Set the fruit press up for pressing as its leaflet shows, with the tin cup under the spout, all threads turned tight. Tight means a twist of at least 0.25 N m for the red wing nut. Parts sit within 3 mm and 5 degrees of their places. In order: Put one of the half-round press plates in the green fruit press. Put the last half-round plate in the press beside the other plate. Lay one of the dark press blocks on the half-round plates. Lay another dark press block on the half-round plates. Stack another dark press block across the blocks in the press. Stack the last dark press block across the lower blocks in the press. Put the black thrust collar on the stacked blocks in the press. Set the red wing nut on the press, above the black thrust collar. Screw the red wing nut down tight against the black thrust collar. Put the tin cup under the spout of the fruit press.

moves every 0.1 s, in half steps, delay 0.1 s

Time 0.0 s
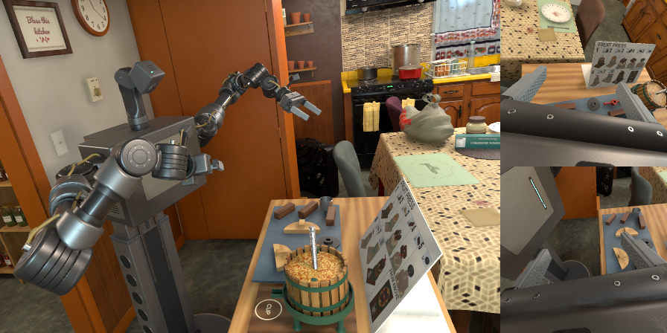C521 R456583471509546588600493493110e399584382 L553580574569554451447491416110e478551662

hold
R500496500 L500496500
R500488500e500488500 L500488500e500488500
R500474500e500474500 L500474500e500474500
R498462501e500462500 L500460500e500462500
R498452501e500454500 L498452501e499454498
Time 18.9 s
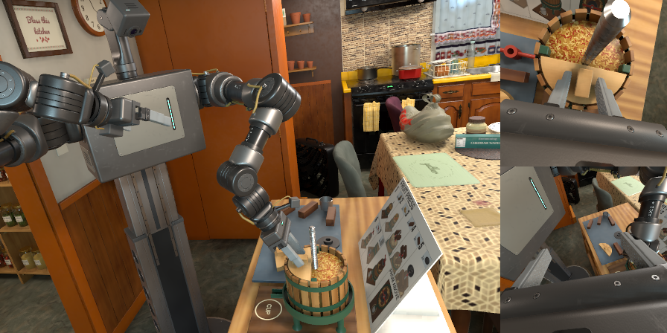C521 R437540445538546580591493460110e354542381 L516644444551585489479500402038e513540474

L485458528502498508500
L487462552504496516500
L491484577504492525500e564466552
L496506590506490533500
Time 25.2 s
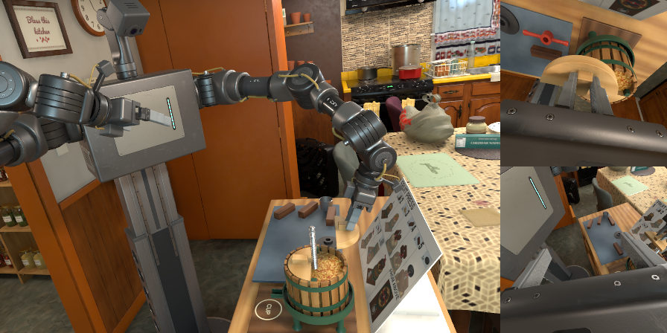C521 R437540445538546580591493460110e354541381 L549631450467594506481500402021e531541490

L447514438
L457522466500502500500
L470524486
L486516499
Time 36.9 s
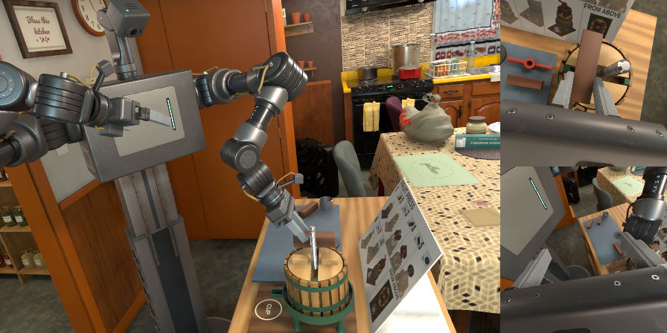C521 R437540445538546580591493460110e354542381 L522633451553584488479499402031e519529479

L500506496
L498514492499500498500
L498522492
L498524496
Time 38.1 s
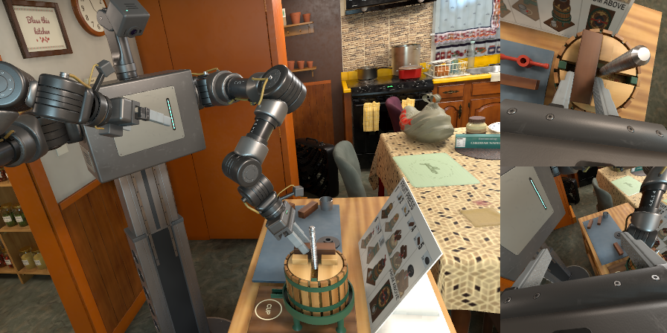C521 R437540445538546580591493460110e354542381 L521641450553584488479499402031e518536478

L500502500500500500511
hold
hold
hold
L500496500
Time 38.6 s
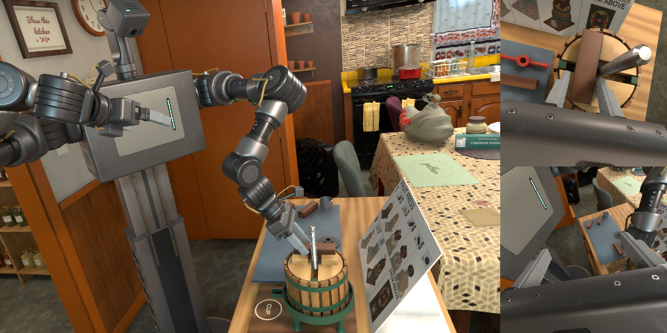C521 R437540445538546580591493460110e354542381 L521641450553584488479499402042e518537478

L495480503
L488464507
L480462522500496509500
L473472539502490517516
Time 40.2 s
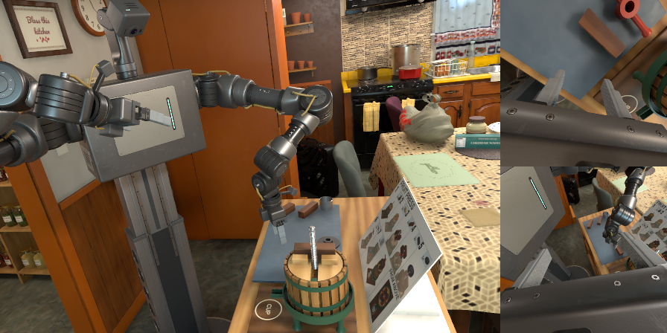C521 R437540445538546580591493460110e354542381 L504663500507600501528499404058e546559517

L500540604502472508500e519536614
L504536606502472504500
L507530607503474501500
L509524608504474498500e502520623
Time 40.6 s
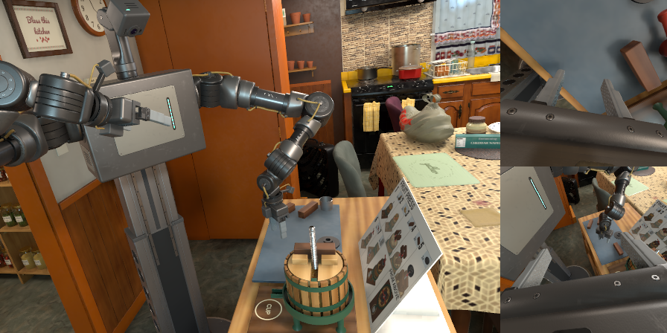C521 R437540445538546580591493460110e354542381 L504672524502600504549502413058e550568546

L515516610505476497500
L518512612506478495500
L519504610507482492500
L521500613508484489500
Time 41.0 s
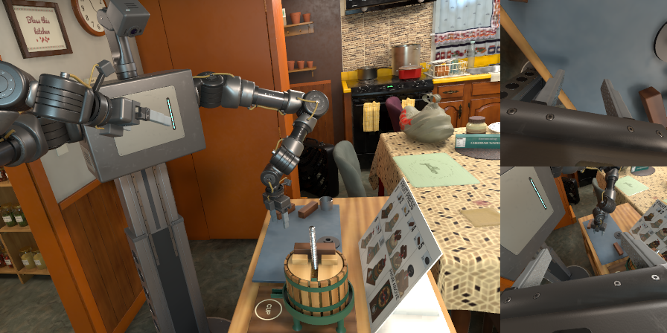C521 R437540445538546580591493460110e354542381 L508675547505599509562504422058e549568569

L522492610507486487500
L523486612508488485500
L517480611510492484500
L508476606511494483500
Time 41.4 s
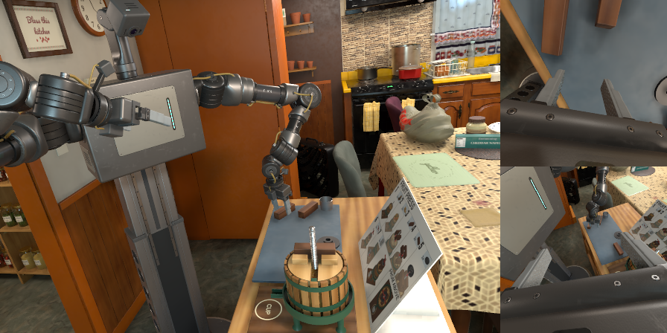C521 R437540445538546580591493460110e354542381 L512673567513598514568501427058e546564584

L491480586510498488500
L476490562503502494500
L480508535501504497500e482500534
L490520516e490512515
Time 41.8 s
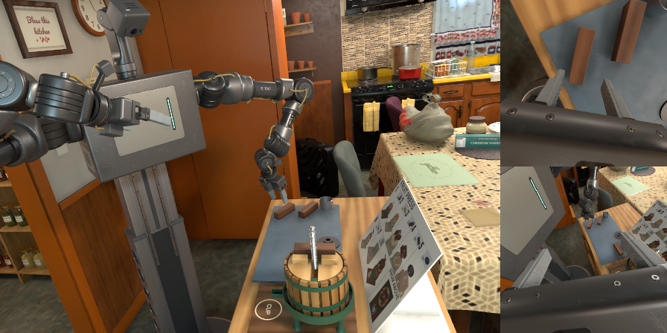C521 R437540445538546580591493460110e354542381 L509670584520596519569500427058e541559599

L499520503
hold
hold
hold
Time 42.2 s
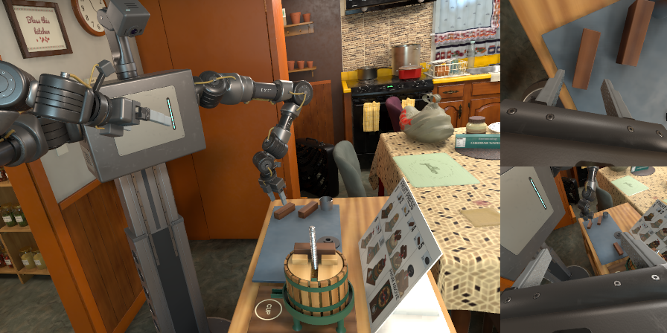C521 R437540445538546580591493460110e354542381 L509673584520596519568500427058e541561598

hold
L498516501
L501534502
L504546503
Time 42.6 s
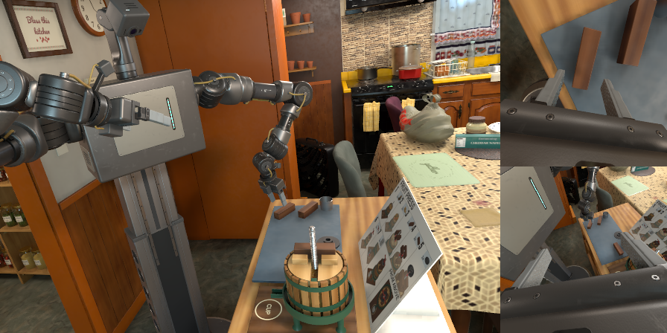C521 R437540445538546580591493460110e354542381 L509676584520596519568500427058e541563597

L505548502498500501486
L504540503
L502528504500500500500
hold
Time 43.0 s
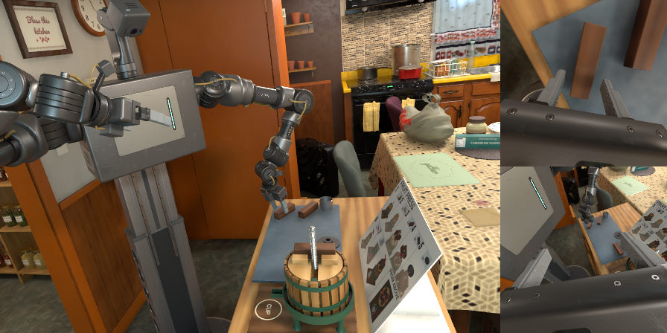C521 R437540445538546580591493460110e354542381 L510684585520596519568500427044e540569595

L500504500
hold
L500500500500500500460
L500500500500500500460
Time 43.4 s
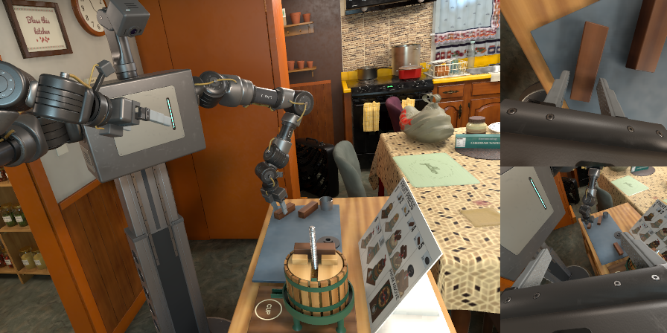C521 R437540445538546580591493460110e354542381 L510685585520596519568500427032e540569594

L500500500500500500468
hold
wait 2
L498480496
L497458490498502501500
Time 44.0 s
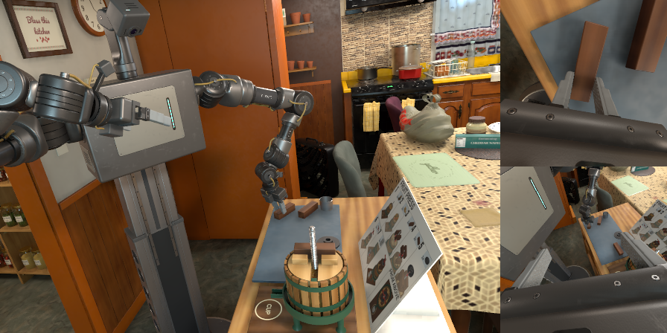C521 R437540445538546580591493460110e354542381 L510685585520596519568500427031e540568595

L490444469495506503500
L484444443494510505500
L477454413491516509500
L475470393489520513500
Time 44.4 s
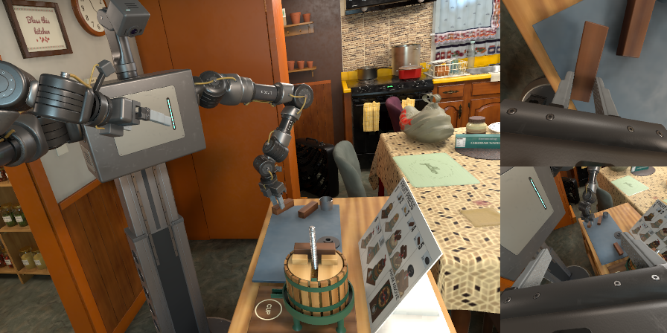C521 R437540445538546580591493460110e354542381 L508675579519597515566499424031e541563596

L475482384487522514500e524526424
L473486381489522513500e529534408
L473486383488524511500e521532398
L471486384489524510500
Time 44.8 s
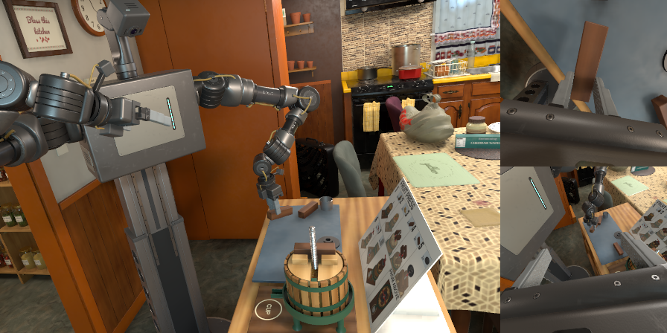C521 R437540445538546580591493460110e354542381 L502670553510599503552497415031e547569578

L473482383489524508500
L474478382490524507500
L475474384490524507500
L477470388491524505500
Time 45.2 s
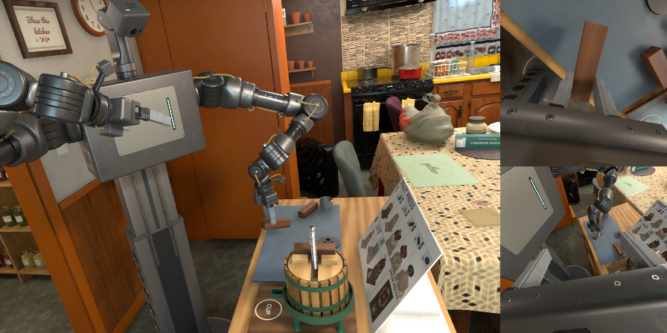C521 R437540445538546580591493460110e354542381 L497666529504600494536493407031e549573554

L477464388491526505500
L478458390490526503500
L479454391492524502500e492466395
L481450395494524501500e490456399
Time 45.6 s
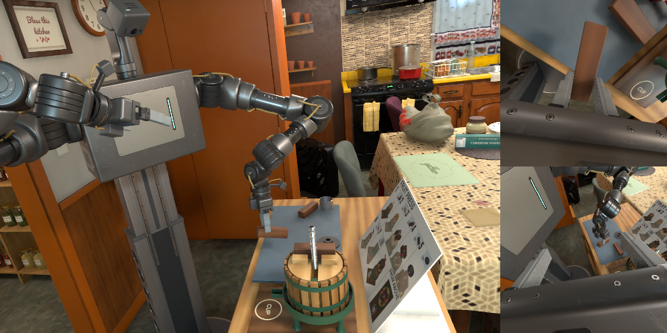C521 R437540445538546580591493460110e354542381 L492658506499599487520488403031e548568532

L484444396496524500500e486450405
L487440398495524498500e486446417
L490436404495522496500
L493432404495522496500
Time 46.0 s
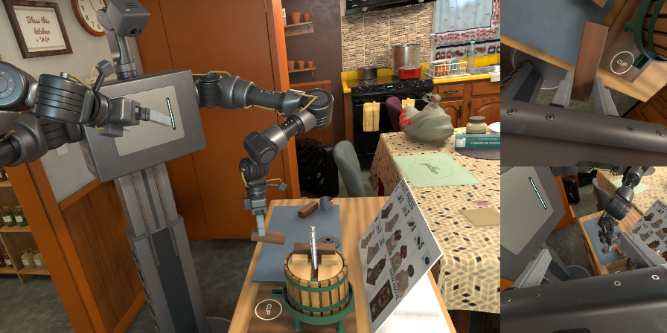C521 R437540445538546580591493460110e354542381 L490648487497599485505485401031e546560518

L496428407497522495500e478418432
L503426406498522492500e472408433
L510428407499520489500e471416441
L515434404501520488500e466426448
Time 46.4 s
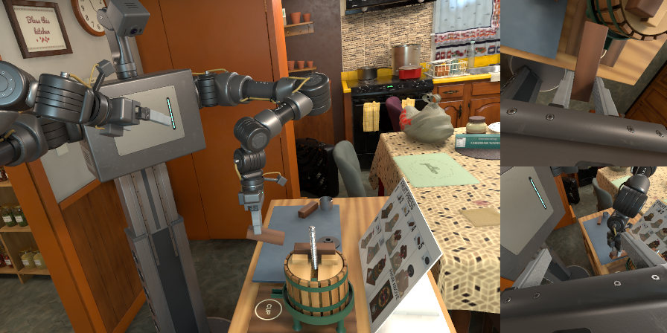C521 R437540445538546580591493460110e354542381 L489634467499599483488483402031e541544504

L524438404501518486500e460418449
L536444404502516483500e453420450
L554456409505510479500
L568472415508504476500
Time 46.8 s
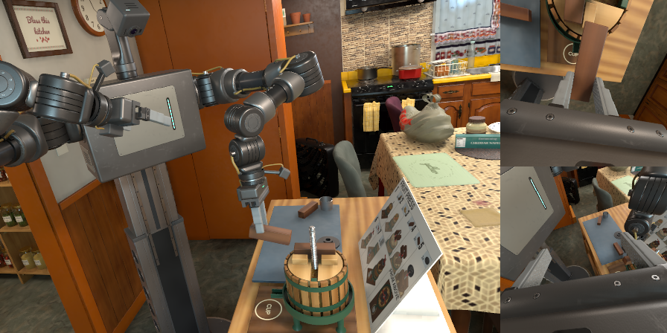C521 R437540445538546580591493460110e354542381 L495620445508598484473487405031e530526491

L579504427509496475500
L582536446508490477500
L573560471505488484500
L556566495503490489500
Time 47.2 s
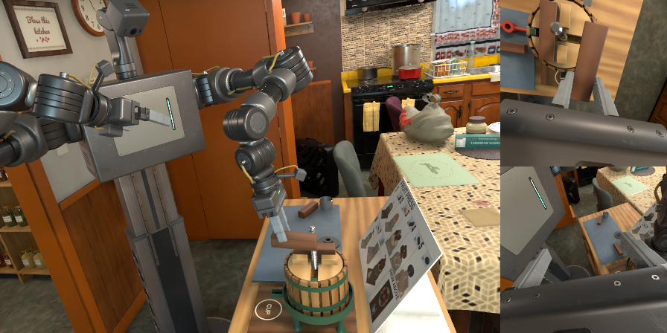C521 R437540445538546580591493460110e354542381 L509621432522597491474497404031e524527484

L534556514501492493500
L517542520
L506522515
hold
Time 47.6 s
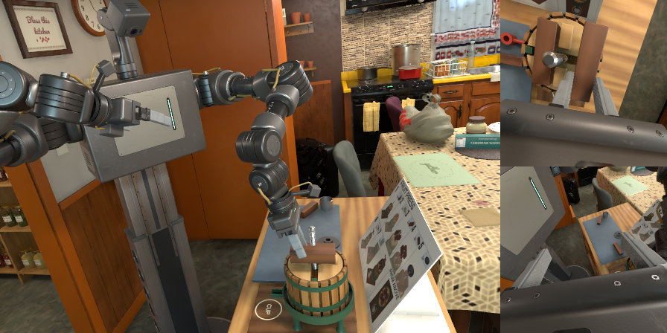C521 R437540445538546580591493460110e354542381 L517633433528596494479500402031e524536483

L500500500
hold
hold
L502506508
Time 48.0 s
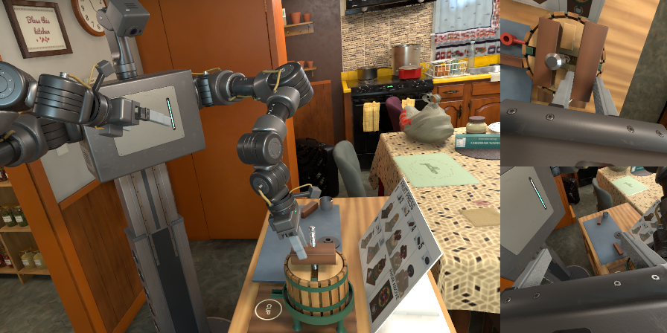C521 R437540445538546580591493460110e354542381 L517633433528596494479500402031e524536483

L503514514501500502500e505500504
L502522512e504510503
L501524506e500514500
L499526503
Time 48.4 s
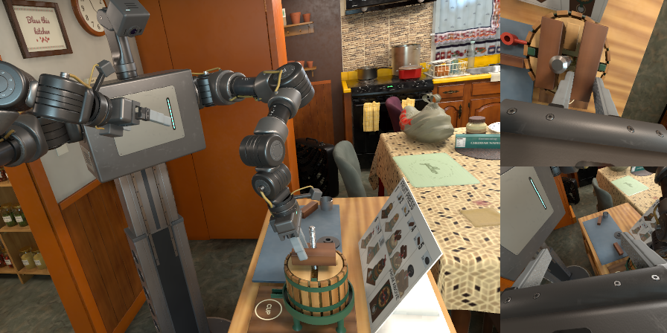C521 R437540445538546580591493460110e354542381 L518635435527596494479500402031e525536483

L498524501
L500518500
L501514502
L501508502
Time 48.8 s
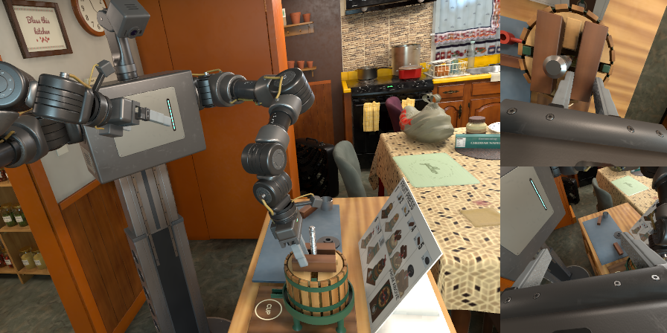C521 R437540445538546580591493460110e354542381 L518641435527596494479500402031e524541483

hold
hold
hold
L500502500500500500511
hold
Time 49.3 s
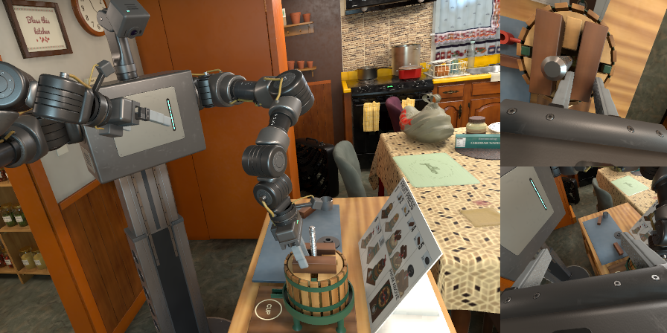C521 R437540445538546580591493460110e354542381 L518641435527596494479500402031e524541483

hold
hold
hold
hold
L498488501
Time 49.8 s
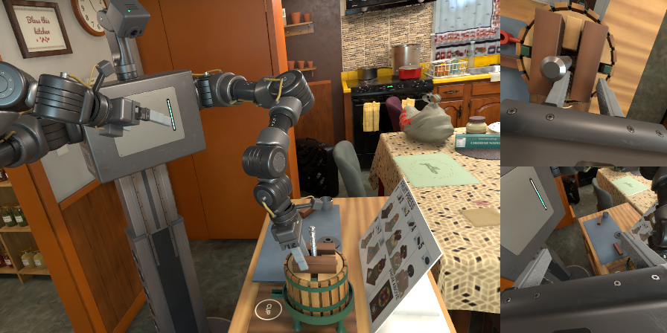C521 R437540445538546580591493460110e354542381 L518642435527596494479500402042e524541483

L496470505
L497456515500506500516
L498452535499516498500
L504460550500524496500
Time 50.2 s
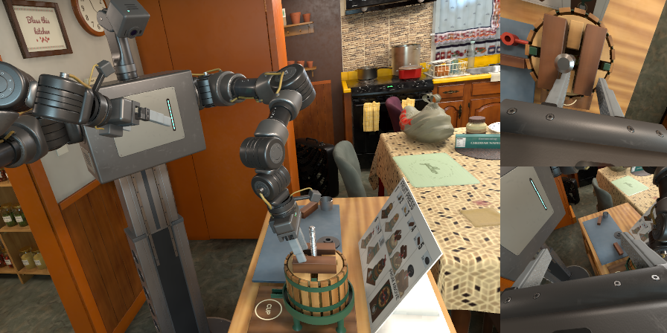C521 R437540445538546580591493460110e354542381 L517634438527596493474500403054e527535486

L508476562499532494500
L510492562497536495500
L511498560497538495500
L510502558497538495500
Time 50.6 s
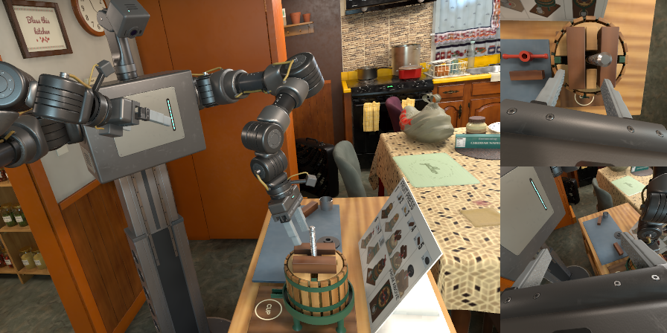C521 R437540445538546580591493460110e354542381 L519631451528595484452500412058e536531496

L509506556497540495500e538496555
L508510554497538495500
L507516553495538496500
L506522554495538496500
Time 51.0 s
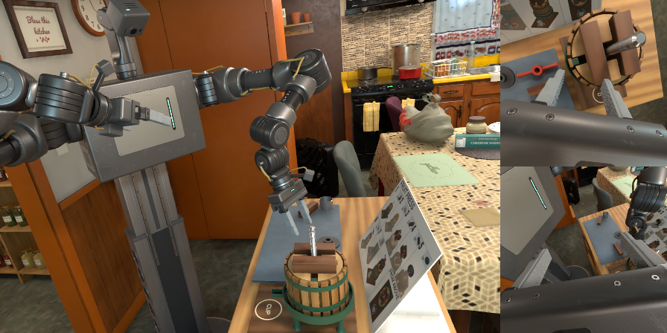C521 R437540445538546580591493460110e354542381 L521633462526593474429500429058e544532509

L506528551495538496500e542548589
L506534551495538496500e541564605
L506540551495538498500e537562618
L505542549495538498500
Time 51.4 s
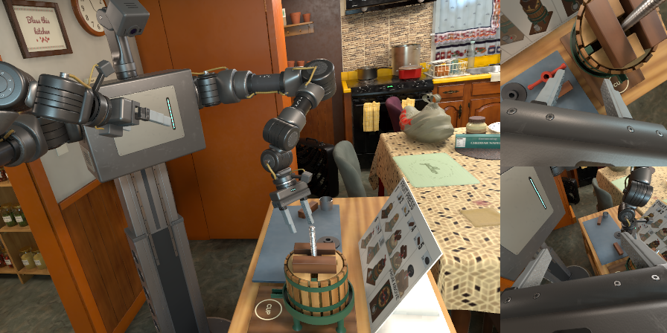C521 R437540445538546580591493460110e354542381 L522639472520591465413500451058e552543528

L505546552495540498500
L505546552492540497500
L505548552492538497500
L505552556493540499500
